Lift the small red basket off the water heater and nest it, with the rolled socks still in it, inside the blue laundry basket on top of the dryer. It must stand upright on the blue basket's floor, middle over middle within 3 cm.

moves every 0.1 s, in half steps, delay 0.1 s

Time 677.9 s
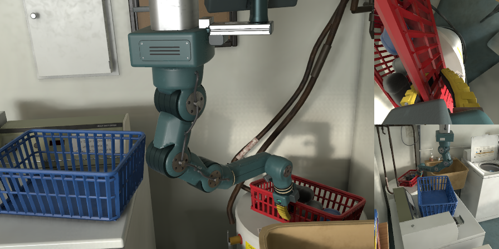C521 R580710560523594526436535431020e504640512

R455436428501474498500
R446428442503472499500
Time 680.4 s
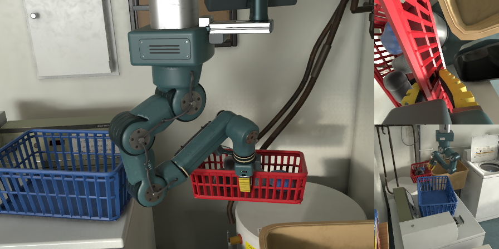C521 R537660528508593535480536409008e465632486

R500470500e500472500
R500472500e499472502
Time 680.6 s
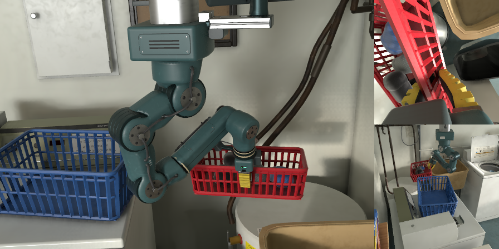C521 R537656528508593535480536409008e465629486

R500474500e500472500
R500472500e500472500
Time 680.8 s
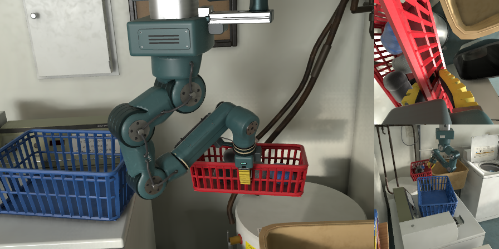C521 R537653528508593535480536409008e465626486

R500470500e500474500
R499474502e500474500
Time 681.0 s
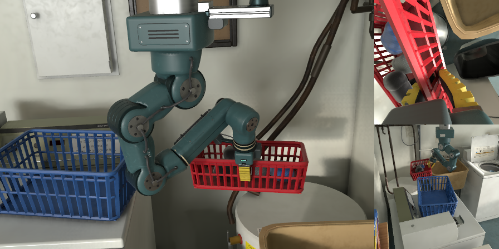C521 R537651528508593535480536409008e465624486

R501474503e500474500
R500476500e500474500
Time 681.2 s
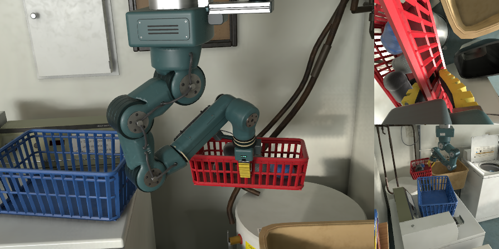C521 R537648528508593535480536409008e465621486

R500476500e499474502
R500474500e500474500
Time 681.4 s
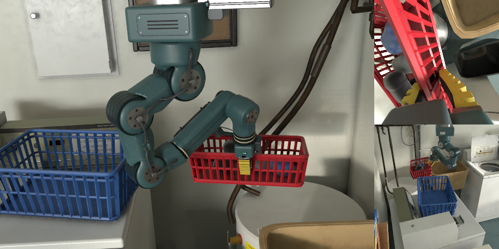C521 R537645528508593535480536409008e465618486

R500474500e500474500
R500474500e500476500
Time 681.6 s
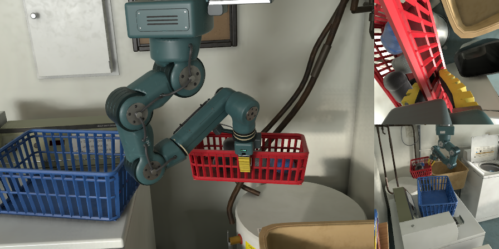C521 R537643528507593535480536409008e465616486

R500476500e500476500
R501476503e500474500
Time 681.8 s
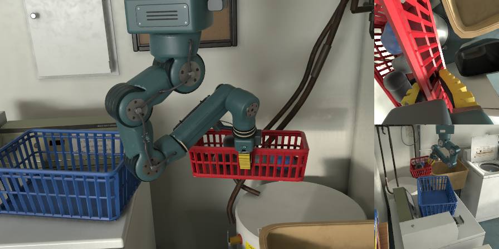C521 R537640528508593535480536409008e465614486

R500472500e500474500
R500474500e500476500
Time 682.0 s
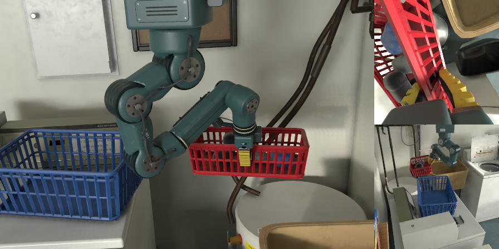C521 R537638528508593535480536409008e465611486

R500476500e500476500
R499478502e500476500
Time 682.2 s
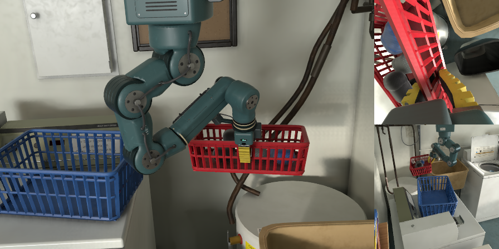C521 R537635528508593535480536409008e465609486

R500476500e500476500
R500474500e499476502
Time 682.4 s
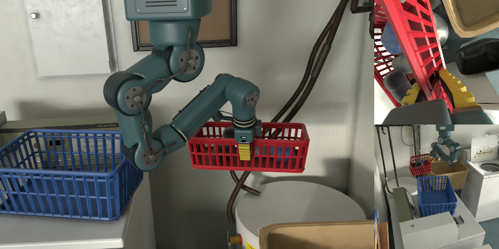C521 R537633528508593535480536409008e465606486

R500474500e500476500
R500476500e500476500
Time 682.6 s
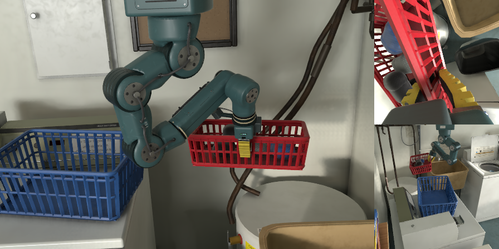C521 R537631528508593535480536409008e465604486

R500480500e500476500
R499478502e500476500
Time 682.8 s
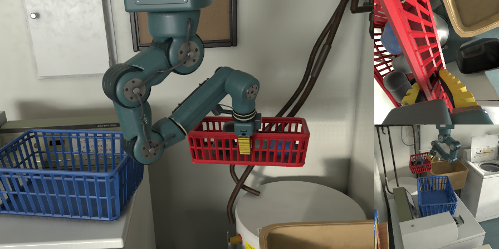C521 R537628528508593535480536409008e465601486

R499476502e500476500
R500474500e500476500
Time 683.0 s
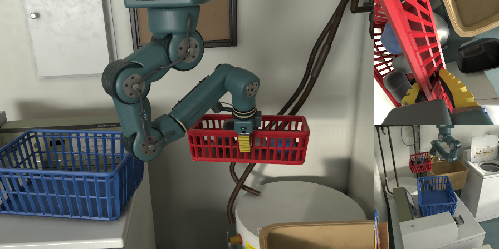C521 R537626528507593535480536409008e465599486

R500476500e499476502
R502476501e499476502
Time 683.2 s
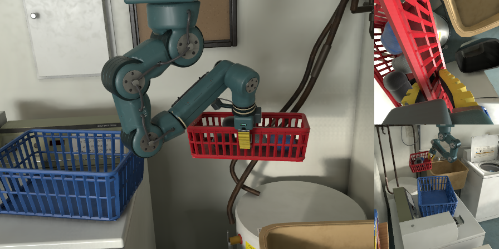C521 R536624528508593535480536409008e465597486

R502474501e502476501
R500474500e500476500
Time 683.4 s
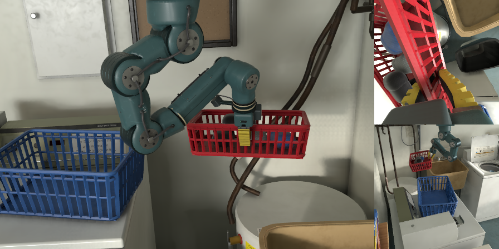C521 R537621528507593535480536409008e465594486

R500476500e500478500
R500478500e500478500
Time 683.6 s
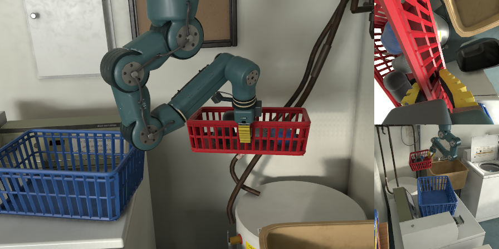C521 R537619528508593535480536409008e465592486

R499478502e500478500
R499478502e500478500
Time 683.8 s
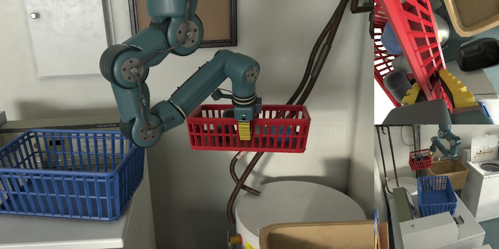C521 R537617528508593535480536409008e465590486

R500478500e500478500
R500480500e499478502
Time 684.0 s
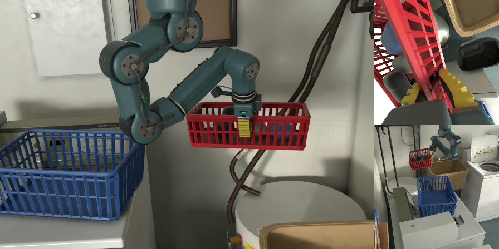C521 R537615528508593535480536409008e465588486

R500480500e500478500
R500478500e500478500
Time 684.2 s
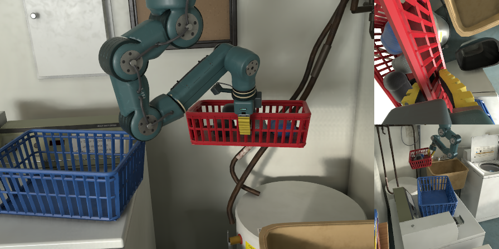C521 R537613528508593535480536409008e465586486

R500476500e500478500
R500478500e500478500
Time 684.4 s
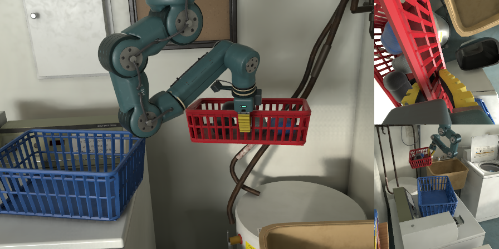C521 R537611528508593535480536409008e465583486

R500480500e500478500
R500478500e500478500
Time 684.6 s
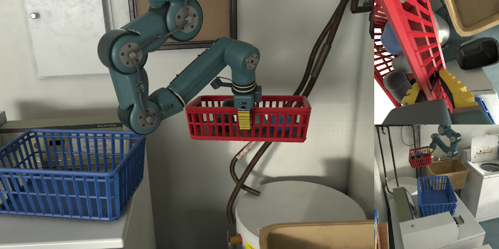C521 R537608528508593535480536409008e465581486

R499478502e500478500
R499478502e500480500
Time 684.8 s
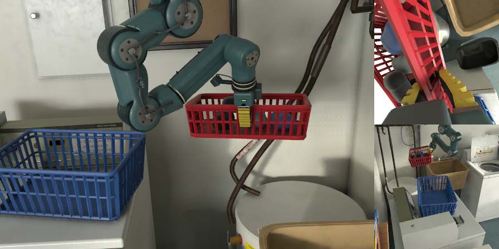C521 R537606528508593535480536409008e465579486

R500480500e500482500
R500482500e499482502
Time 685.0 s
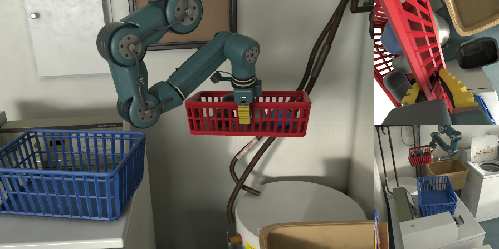C521 R537604528508593535480536409008e465577486

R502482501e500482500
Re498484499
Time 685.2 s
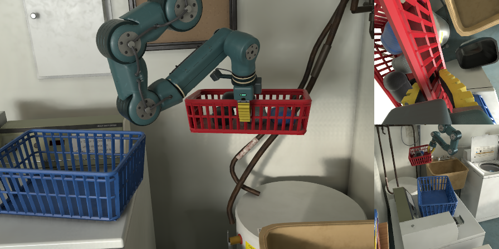C521 R537602528508593535480536409008e465575486

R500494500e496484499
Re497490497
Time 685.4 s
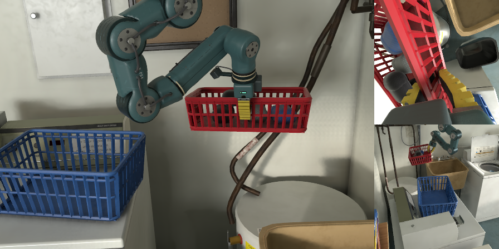C521 R537601528508593535480536409008e465574486

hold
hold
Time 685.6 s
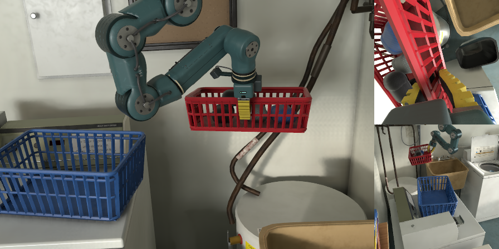C521 R537601528508593535480536409008e465573486

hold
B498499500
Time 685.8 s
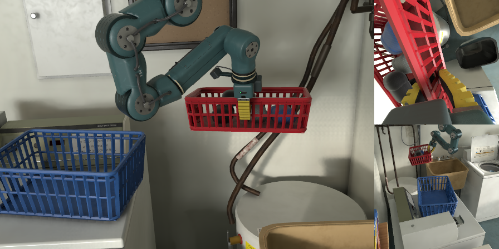C521 R537601528508593535480536409008e465573486

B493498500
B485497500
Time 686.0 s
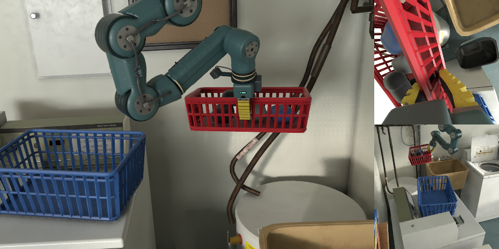C521 R536601528508593535480536409008e465573486

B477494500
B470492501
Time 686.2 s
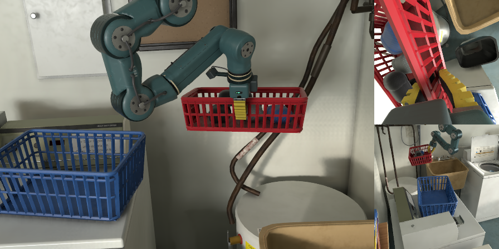C521 R532601528508593535480536409008e462573486

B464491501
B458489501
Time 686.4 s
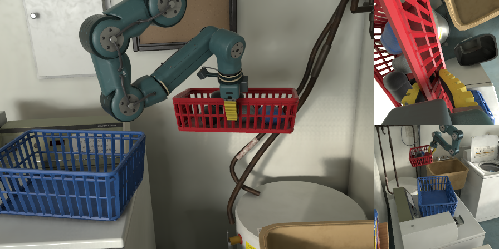C521 R525601529507593535480536409008e456573486

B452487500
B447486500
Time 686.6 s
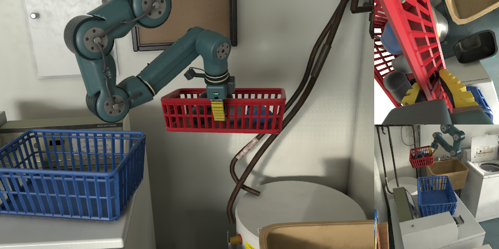C521 R516601529507593535480536409008e447573486

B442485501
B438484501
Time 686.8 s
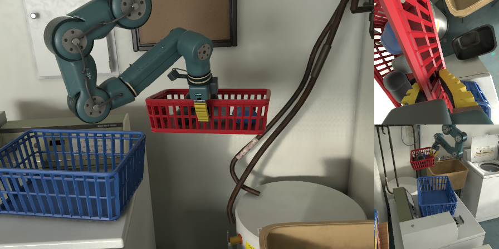C521 R504601529507593535480536409008e435573487

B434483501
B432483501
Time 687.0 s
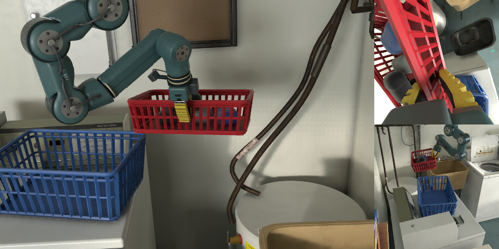C521 R489601530507593535480536409008e421573487

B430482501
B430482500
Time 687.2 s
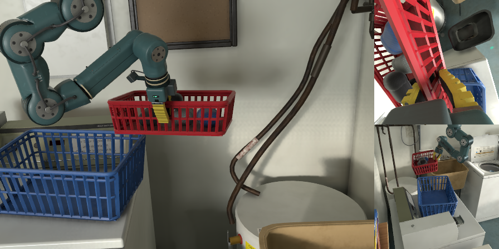C521 R474601531507593535480536409008e406573488

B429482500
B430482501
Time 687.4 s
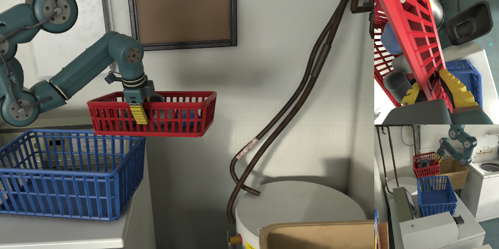C521 R458601531507593535480536409008e391573488

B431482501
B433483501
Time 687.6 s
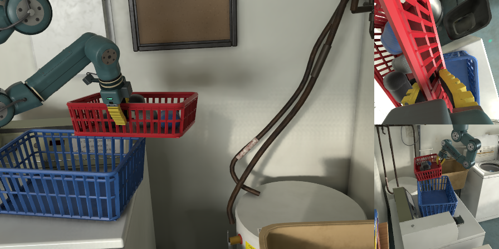C521 R443601532507593535480536409008e375573489

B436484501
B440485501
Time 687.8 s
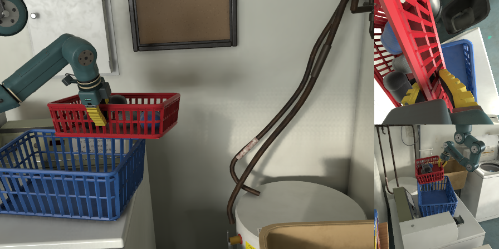C521 R428601532507593535480536409008e360573489

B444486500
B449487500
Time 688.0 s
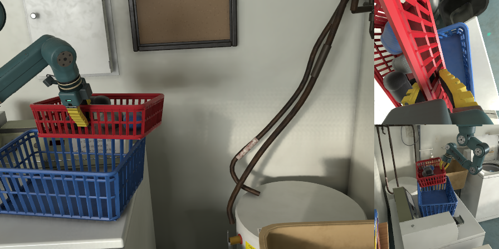C521 R415601533507593535480536409008e347573490

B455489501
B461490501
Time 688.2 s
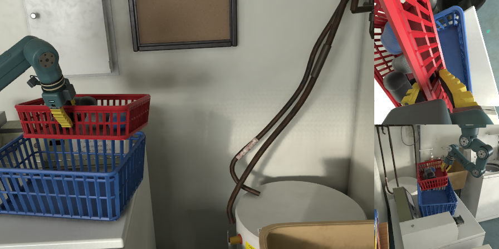C521 R404601533507593535480536409008e335573490

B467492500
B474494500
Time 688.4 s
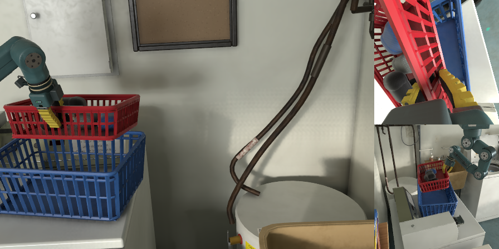C521 R396601533507593535481536409008e326573490

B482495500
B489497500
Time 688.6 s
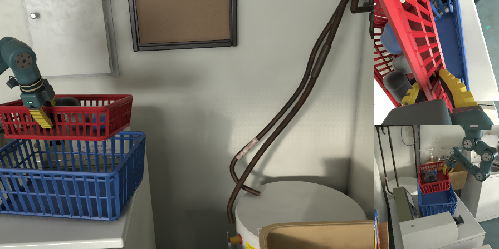C521 R390601534507593535481536409008e320573491

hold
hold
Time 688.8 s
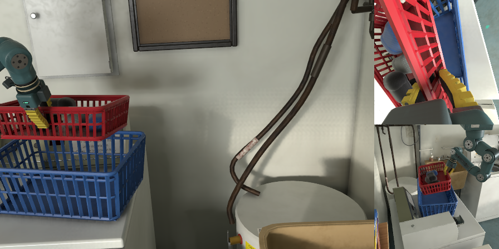C521 R388601534507593535481536409008e317573491

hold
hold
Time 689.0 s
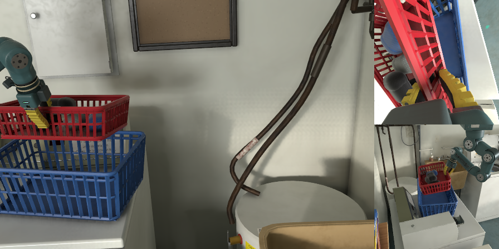C521 R389601534507593535481536409008e317573491

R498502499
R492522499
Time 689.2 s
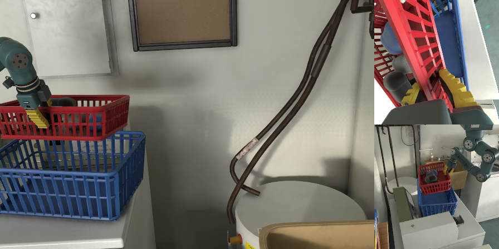C521 R389601534507593535481536409008e317573491

R484548498503500499500
R481570499
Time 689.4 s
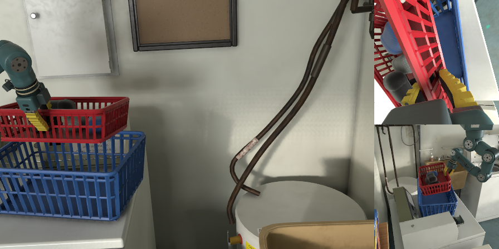C521 R387605533507593535481536409008e316573490

R487580499
R493586502
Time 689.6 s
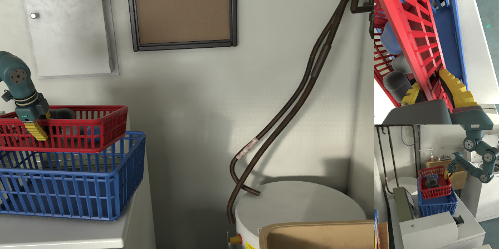C521 R386613533507593535481536409008e313573487

R499588504
R500590504497498501500
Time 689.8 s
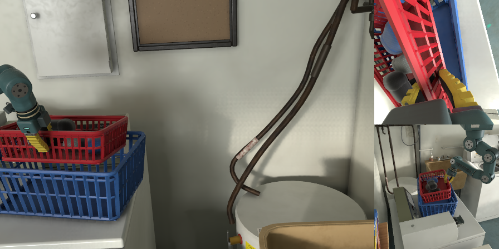C521 R385623534507593535481536409008e311574485

R502588505491498501500
R501584503484500502500
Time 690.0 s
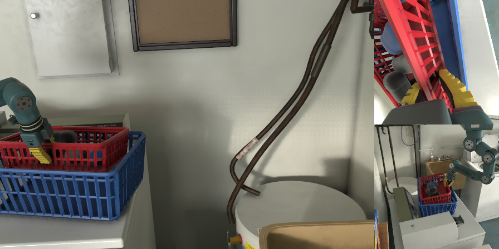C521 R385633534506594532481533408008e312575485

R500574500481500503500
R500552500483500504500
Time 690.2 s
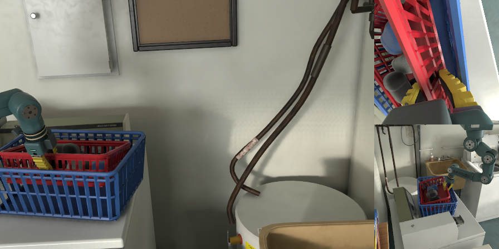C521 R385642534505597525480525405008e316578483

R499532497486500503500
R499520497486500503500
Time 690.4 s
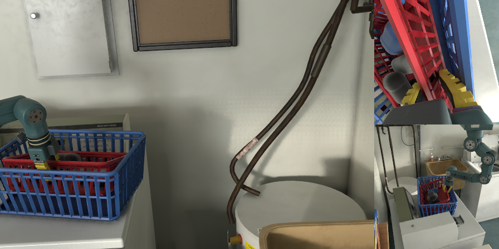C521 R385647534504598518480519404007e320580484

R498520495484500502500
R501520498484500502500
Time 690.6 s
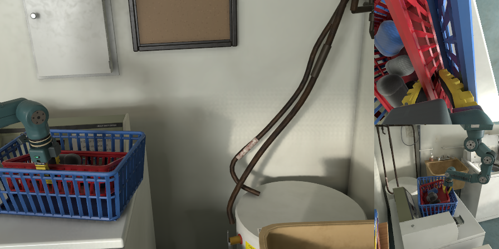C521 R385649534503599513480513403006e322581484

R499524497486500503500
R499528497486500503500
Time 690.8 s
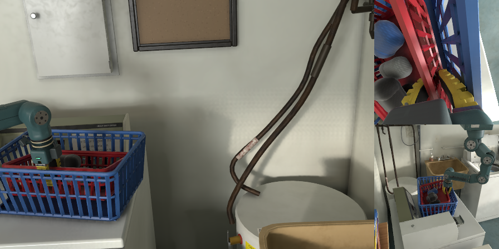C521 R385652533502600507480507402006e324582485

R499532497485500505500
R501534498486500503500
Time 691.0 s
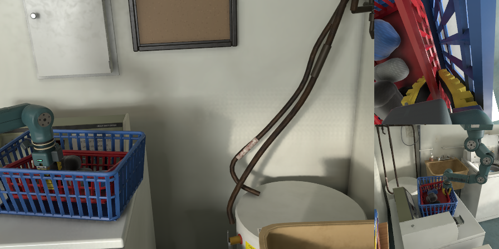C521 R385655533501600501479501402005e326583486

R501534503488500502500
R500536500490500503500
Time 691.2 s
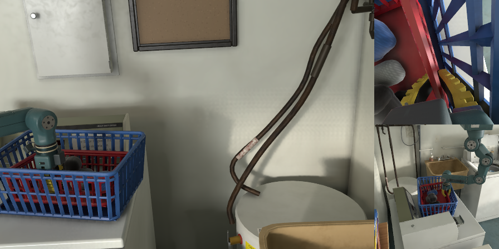C521 R385659533499600496479496402005e329585488

R501532503
R499520502497500501500
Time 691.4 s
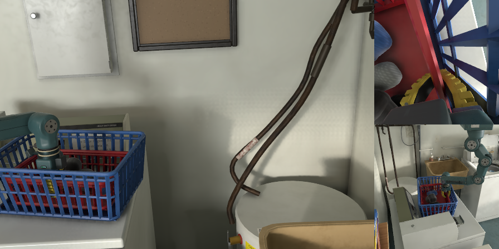C521 R385663533499600493480493402005e330586490

Re503530499
Re501528496
